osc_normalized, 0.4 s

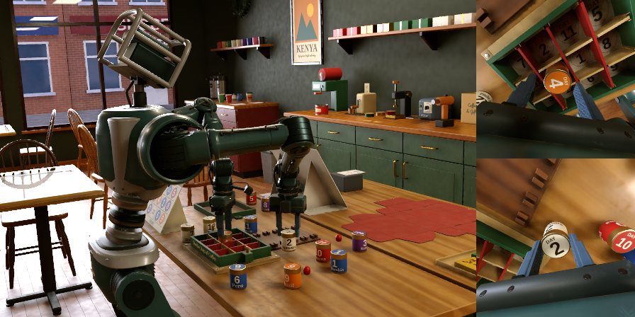R 460 -79 76, 0 2 -100, 72 -69 -1, 46. L 299 61 77, -1 0 -100, -69 -72 1, 66. Base. Camera -385 -1510 621, 42 89 -18, 90 -44 -4

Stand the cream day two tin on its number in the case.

[-0.193, 0.255, 0.368, 0.000, 0.000, 0.000, 0.24, 0.062, 0.451, 0.175, 0.000, 0.000, 0.000, -0.20, 0.000, 0.000, 0.000]
